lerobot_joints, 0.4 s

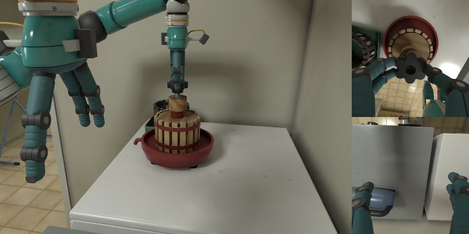R joints 147 56 -82 97 124 -98 -16, 436 -62 251, 0 0 -100, 0 100 0, 126, tips 0 -75 146, 12 74 147, -12 74 147. L joints 137 84 -89 80 -70 106 -59, 532 372 227, 0 0 -100, 9 -100 0, 42, tips 0 29 145, 12 -30 147, -12 -30 146. Torso joints 384. Base. Camera 605 -362 394, -10 93 -34, 99 10 0
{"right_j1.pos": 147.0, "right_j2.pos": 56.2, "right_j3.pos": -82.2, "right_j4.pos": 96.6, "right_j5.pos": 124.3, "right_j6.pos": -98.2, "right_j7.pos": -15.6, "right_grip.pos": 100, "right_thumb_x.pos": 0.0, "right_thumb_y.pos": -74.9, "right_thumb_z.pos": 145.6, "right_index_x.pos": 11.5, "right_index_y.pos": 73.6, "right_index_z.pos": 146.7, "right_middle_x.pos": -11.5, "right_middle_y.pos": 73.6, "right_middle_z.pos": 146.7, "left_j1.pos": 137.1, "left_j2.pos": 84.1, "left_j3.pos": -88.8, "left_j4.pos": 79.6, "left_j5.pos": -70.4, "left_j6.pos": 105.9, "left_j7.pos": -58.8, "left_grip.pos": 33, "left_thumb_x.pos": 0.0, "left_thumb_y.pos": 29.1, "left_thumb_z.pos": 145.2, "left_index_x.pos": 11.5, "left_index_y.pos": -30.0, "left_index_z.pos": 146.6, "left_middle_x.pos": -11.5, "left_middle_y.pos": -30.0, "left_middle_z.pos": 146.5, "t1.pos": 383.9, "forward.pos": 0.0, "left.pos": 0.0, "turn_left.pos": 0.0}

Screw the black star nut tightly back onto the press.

{"right_j1.pos": 147.1, "right_j2.pos": 56.4, "right_j3.pos": -82.2, "right_j4.pos": 96.8, "right_j5.pos": 124.4, "right_j6.pos": -98.2, "right_j7.pos": -15.4, "right_grip.pos": 100, "right_thumb_x.pos": 0.0, "right_thumb_y.pos": -74.9, "right_thumb_z.pos": 145.6, "right_index_x.pos": 11.5, "right_index_y.pos": 73.6, "right_index_z.pos": 146.8, "right_middle_x.pos": -11.5, "right_middle_y.pos": 73.6, "right_middle_z.pos": 146.8, "left_j1.pos": 136.3, "left_j2.pos": 84.3, "left_j3.pos": -86.7, "left_j4.pos": 79.8, "left_j5.pos": -70.8, "left_j6.pos": 107.0, "left_j7.pos": -84.2, "left_grip.pos": 22, "left_thumb_x.pos": 0.0, "left_thumb_y.pos": -6.3, "left_thumb_z.pos": 129.5, "left_index_x.pos": 11.5, "left_index_y.pos": 0.8, "left_index_z.pos": 135.7, "left_middle_x.pos": -11.5, "left_middle_y.pos": -1.2, "left_middle_z.pos": 136.7, "t1.pos": 383.7, "forward.pos": 0.0, "left.pos": 0.0, "turn_left.pos": 0.0}
